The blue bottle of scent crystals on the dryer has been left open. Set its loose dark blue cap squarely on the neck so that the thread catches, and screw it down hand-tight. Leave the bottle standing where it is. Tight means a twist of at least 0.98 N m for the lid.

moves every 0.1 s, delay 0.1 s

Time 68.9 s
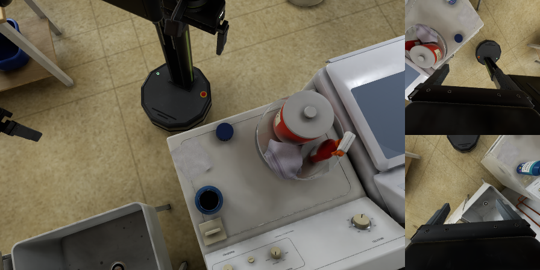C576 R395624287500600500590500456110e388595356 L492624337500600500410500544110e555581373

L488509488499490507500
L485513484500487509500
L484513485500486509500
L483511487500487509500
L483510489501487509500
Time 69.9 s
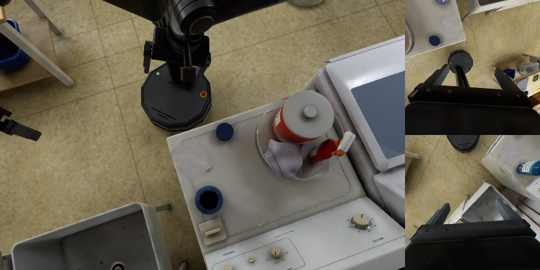C576 R395624287500600500590500456110e388595356 L476636322469595496405469499110e557592358

L485508492504487509500
L485507494504488509500
L485507494505488510500
L485507493505488510500e500506493
L486507493505489509500e498498499
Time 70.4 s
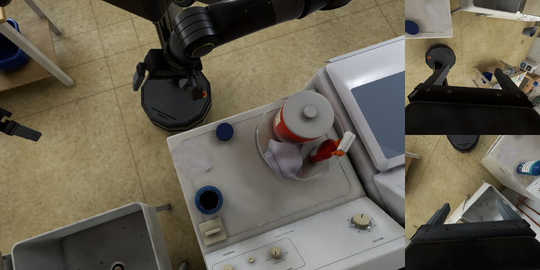C576 R395624287500600500590500456110e388595356 L466642315452587495417453471110e557597353

L491504497503493506500e498497499
Le499500499
hold
L501499503500500500500
hold
L500500502500499501500
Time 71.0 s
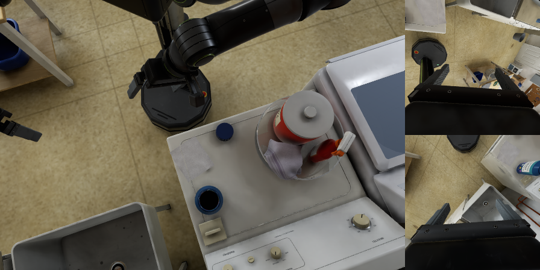C576 R395624287500600500590500456110e388594356 L464643314447585495422449464110e557596353

L497500503502498503500e500504498
L493500504505497506500
L488501505507495509500
L483500505509492513500
L480499505513490516500e503520491
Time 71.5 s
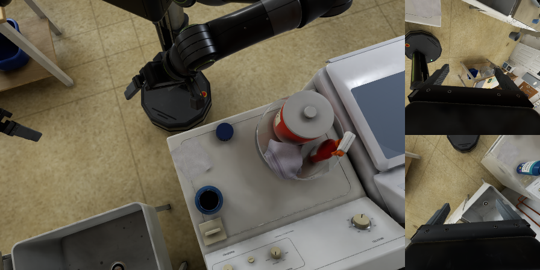C576 R395624287500600500590500456110e389594356 L460644314438579498430444455110e558602350

L477498505517488519500e503524492
L476496504521486521500e505534490
L476493503525484523500
L477490499529483525500
L480487495533481528500
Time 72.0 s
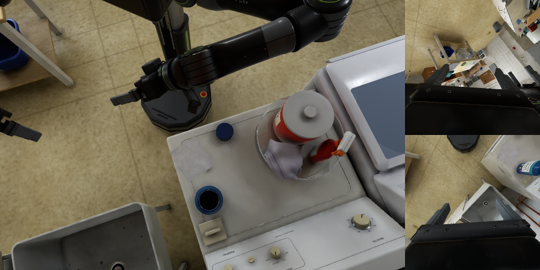C576 R395624287500600500590500456110e389594356 L446642315412548502470450419110e561620345

L485486490537480529500
L492487484541479530500
L499489478545479531500
L508495472548479533500
L516504468550479535500
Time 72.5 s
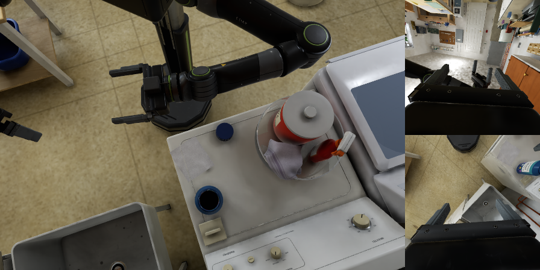C576 R395624287500600500590500456110e389594356 L441636306401500484516512402110e561643346

L525515464552479536500
L534527462554478537500
L541540464554477539500
L546552469552475541500
L550561477549474541500
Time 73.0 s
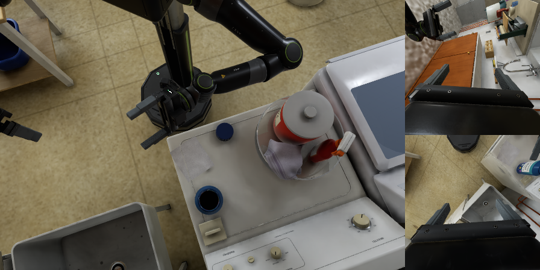C576 R395624287500600500590500456110e388594356 L460651284437480425494598480110e554681364

L551567486545473540500
L550570495540471538500
L547570505535469536500
L544567514530468533500
L541564522527468530500
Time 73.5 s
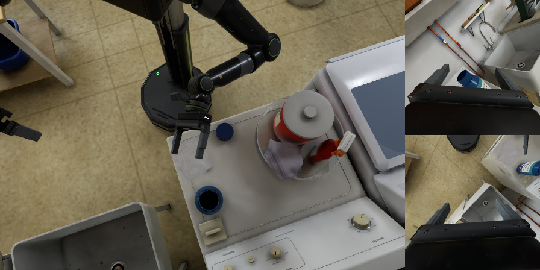C576 R395624287500600500590500456110e388594356 L484686280484516403428565523110e547695380

L537560529523468527500
L532554534520468524500
L527548537517468521500
L523542538515470518500
L519536538513472515500
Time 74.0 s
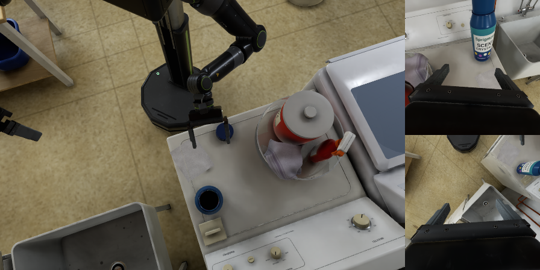C576 R395624287500600500590500456110e389594356 L503718296521557420402514484110e538703395

L515530536511475511500
L512525534509478509500
L508520530507481507500
L506515525506485505500
L504510519504489503500
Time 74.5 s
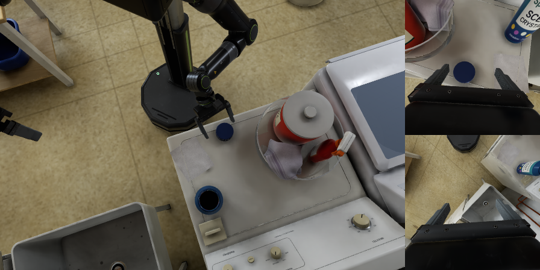C576 R395624287500600500590500456110e389594356 L511736317538577449419500441110e531706405

L502505512502493502500
L501502506501497501500
hold
hold
L499499501
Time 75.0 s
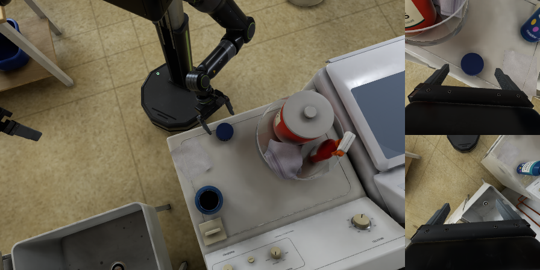C576 R395624287500600500590500456110e389595356 L512738321540580454425500434110e531706406

hold
L502506499
L506518494
L509526491
L509527490
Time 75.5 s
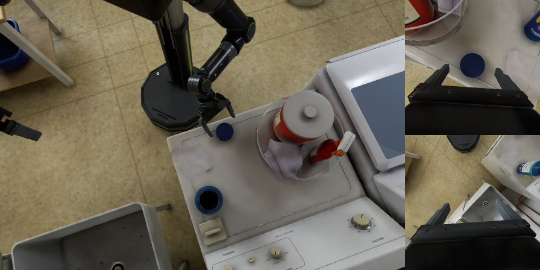C576 R395624287500600500590500456110e389594356 L514744319540580455425500434110e531706406

L508523492
L506518494
L503512497
hold
hold
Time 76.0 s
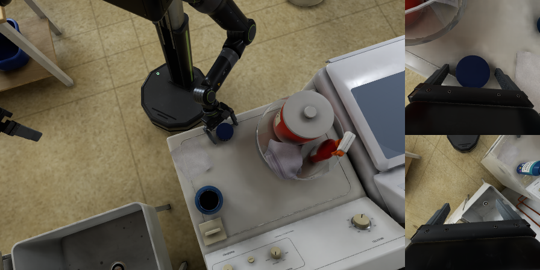C576 R395624287500600500590500456110e389594356 L518755315540580454425500434110e531706404

L500499502500500500460
L500499501500500500460
L500499501500500500460
hold
hold
L499499501500500500460
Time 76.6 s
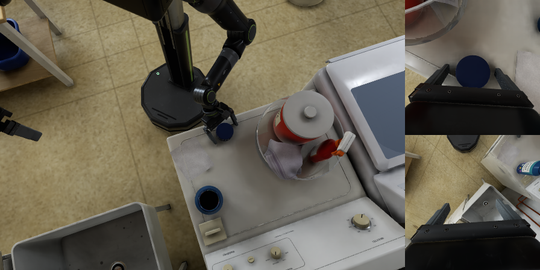C576 R395624287500600500590500456110e389594356 L518755315540580455425500434094e531706404

L499499501500500500460
L500499502500500500460
L500499502500500500490
L500499501500500500490
L499499501500500500490
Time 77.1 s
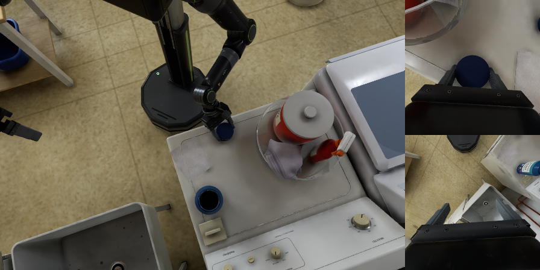C576 R395624287500600500590500456110e389594356 L518754315540580455425500434070e531706404

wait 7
L500498502
hold
L499499502
hold
hold
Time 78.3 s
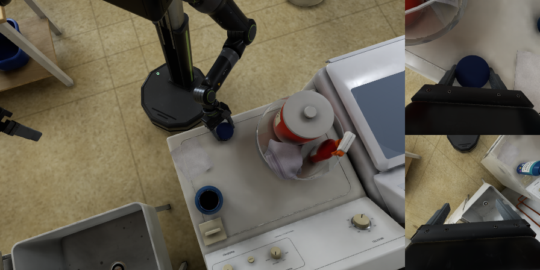C576 R395624287500600500590500456110e389594356 L518754315540580455425500434070e531706404

R499500505500479500500 L500485501
R499500505500458500500e499504499 L500471501
R499500505500451499500e500501501 L499460499499501500500
R500500505500450499500e501500502 L498454496499502499500
R500500505499450500500e500501499 L497450493499503499500
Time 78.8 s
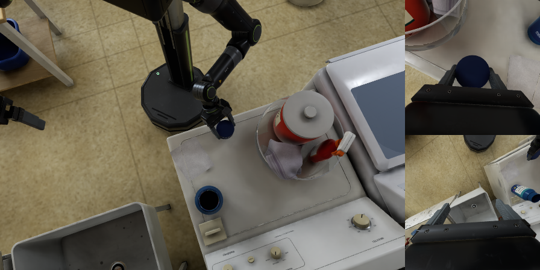C576 R395624287501600501599499515110e388595356 L518741314539579454424499435070e540701398

R499500505500451500500e500504500 L496450490498504499500
R498501505500451500500e499502499 L495450487498505498500
R498501505500451500500 L493451484498505498500
R499500505500451500500e501501501 L492452481498505499500
R499500505500450499500e502497501 L492454477498505499500
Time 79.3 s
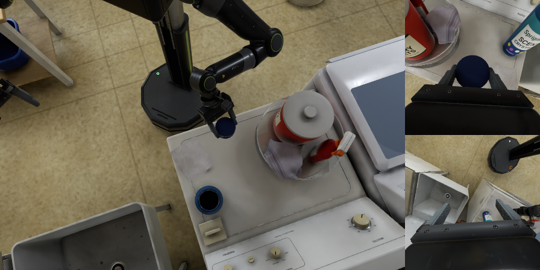C576 R395624287500600501545499589110e388596356 L515714307537577448419500442070e554686374

R500500506500450499500e502498501 L491457474498506498500
R499500506500451500500e501501501 L489459471497506498500
R499500506499451500500e501500499 L487463466497506499500
R499501506500454500500e501501500 L486467463498506499500
R499501506500472500500e500501499 L485472460497505499500
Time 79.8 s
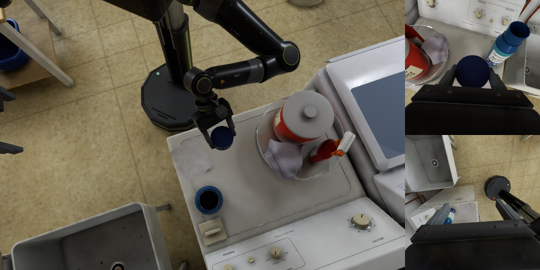C576 R395624287500600501462499593110e388595356 L510693291533574442413500450070e555673354

R499501505500491500500 L484477458497505499500
L484484457497505499500
R499500506 L484490457497504499500
L485496461498504499500
L488499466
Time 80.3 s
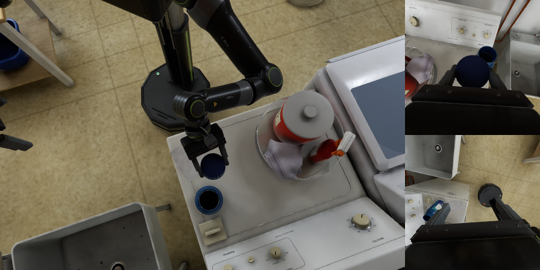C576 R395624287500600501440499580110e389595356 L502682265529571436409499459070e536680335

L491502475499501499500
L493503484
L496502491
L498500496
L499500499499500500500
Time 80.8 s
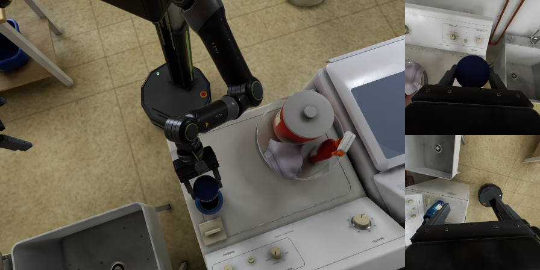C576 R395624287500600501441499580110e389595356 L498683253528570435408500460070e528683331

hold
hold
hold
hold
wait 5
L500506499494500498500
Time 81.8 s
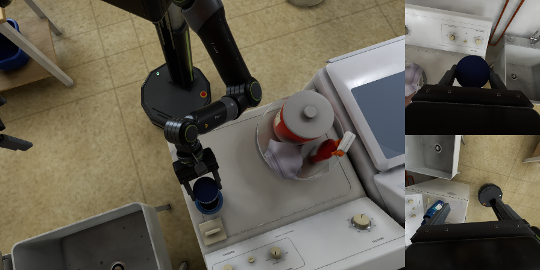C576 R395624287500600501441499580110e389595356 L498684253528570434408500460070e528684331

L500512496488500495500
L501512494490500495500
L502509494494500497500
L503507493
L503505493
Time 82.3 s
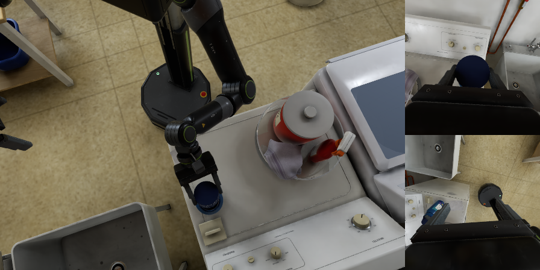C576 R395624287500600501441499580110e389595356 L499690249532559426408500460070e525691337

L503502494502500501500
L503502496505500502500
L501502498509500504500
L500502500512500505500
L500502501513500506500
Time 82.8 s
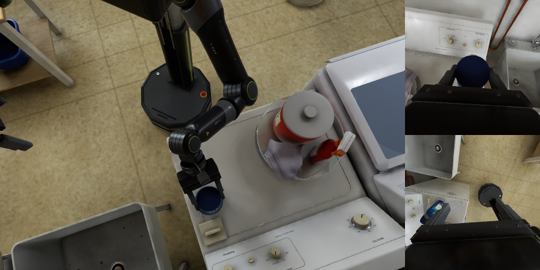C576 R395624287500600501441499580110e389595356 L500692245529569434408500460070e526687333

L499503503512500505500
L499504503509500504500
L499504503506501503500
hold
L500499502500500500500
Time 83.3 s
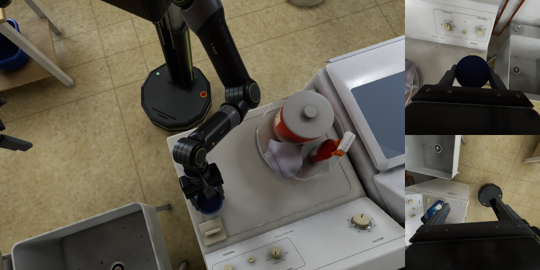C576 R395624287500600501441499580110e389595356 L500695246523580445408500461070e526683330

hold
hold
L499504502
L499508502
L500509502
L500507502500500500539
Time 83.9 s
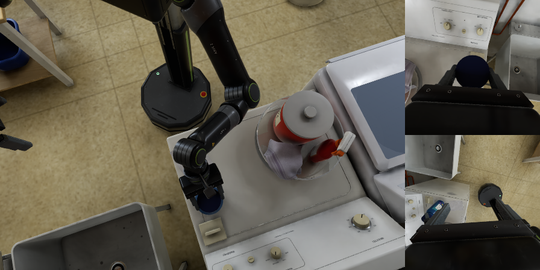C576 R395624287500600501441499580110e389595356 L500697246524580445408500461070e526684330

L500504502
hold
hold
hold
hold
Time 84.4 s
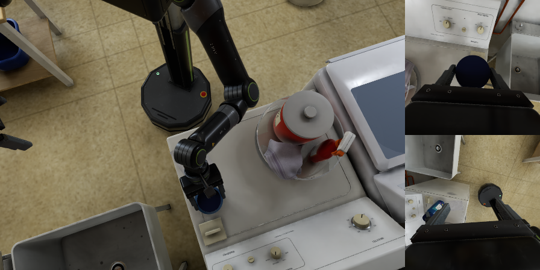C576 R395624287500600501441499580110e389595356 L500699246524580445408500461086e526685331

hold
hold
L499499502499500499500
L498503505493500497500
L497507508486500495500
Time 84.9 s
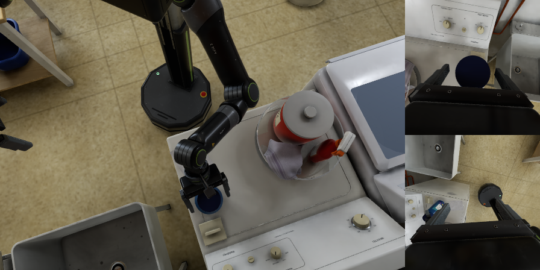C576 R395624287500600501441499580110e389595356 L500699246524580444408500461109e526685332

L497509507483500493500
L499510504483500493500
L500510502483500493500
L500509500482500493500
L500509499482500493500
